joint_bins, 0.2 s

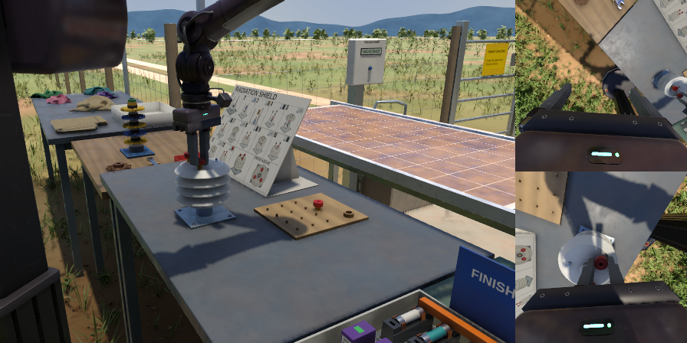R joints 93 42 -120 127 -65 -15 -84, 318 -149 163, 0 0 -100, -97 26 0, 24. L joints -26 136 32 105 -75 38 133, 461 318 443, 0 0 -100, 0 -100 0, 110. Torso joints 913. Base. Camera -511 -593 440, 89 32 -32, 34 -94 0

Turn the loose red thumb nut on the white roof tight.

119 132 138 127 122 125 213 0 128 128 128 128 128 128 128 255 128 128 128 128
